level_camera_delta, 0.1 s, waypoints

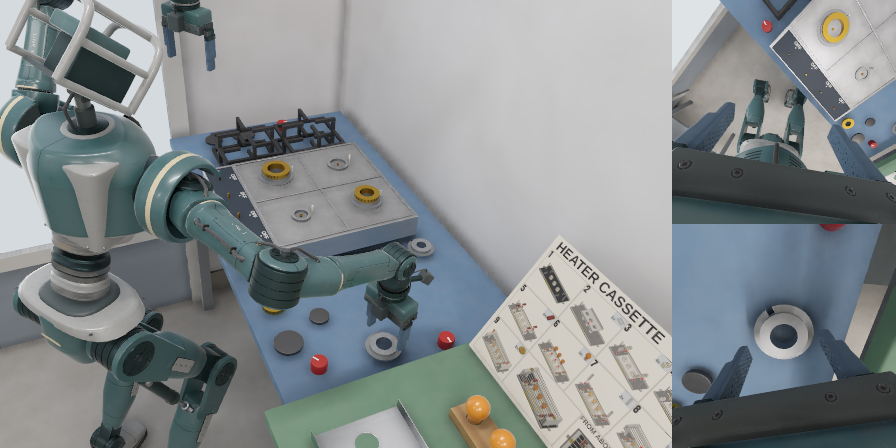R 166 1010 894, 0 100 0, 67 0 -74, 80. L -305 604 1351, 0 100 0, 85 0 -53, 110. Base. Camera 1066, 3 62 78, 100 -6 0

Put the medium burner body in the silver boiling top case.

R500522500501500500500 L500500500 B500500500
